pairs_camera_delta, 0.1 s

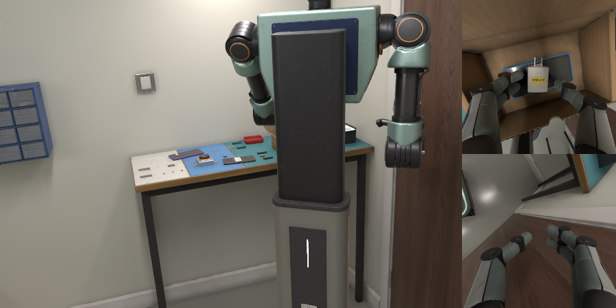R 620 -25 1649, 12 64 76, 28 -75 60, 22, tips 0 -20 146, 12 19 147, -12 19 147. L 305 -71 1981, 21 82 53, 98 -19 -10, 53, tips 0 34 146, 12 -33 147, -12 -39 147. Base. Camera 639, -8 -95 -32

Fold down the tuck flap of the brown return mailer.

R: position x=+0 y=+0 z=+0 rotation rx=+0.1 ry=+0.0 rz=+0.1 grip=+1 thumb thumb_x=+0 thumb_y=-1 thumb_z=+0 index index_x=+0 index_y=+0 index_z=+0 middle middle_x=+0 middle_y=+0 middle_z=+0 | L: position x=+0 y=-34 z=-17 rotation rx=+0.2 ry=+0.4 rz=+0.2 grip=-4 thumb thumb_x=+0 thumb_y=-2 thumb_z=+0 index index_x=+0 index_y=+2 index_z=+0 middle middle_x=+0 middle_y=+5 middle_z=+0 | base forward=+0 left=+0 turn_left=+0.0
